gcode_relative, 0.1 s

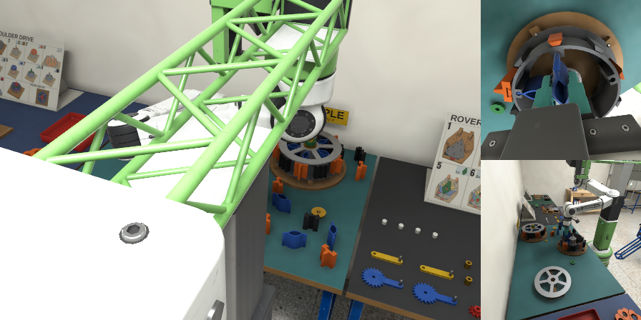R 530 295 131, 0 0 -100, -56 -83 0, 22. Base. Camera -443 -203 984, 73 31 -60, 39 -92 0

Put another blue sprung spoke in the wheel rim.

G91 G1 X-0.4 Y-0.6 Z-0.4 A0.0 B0.0 C0.0 S10.8
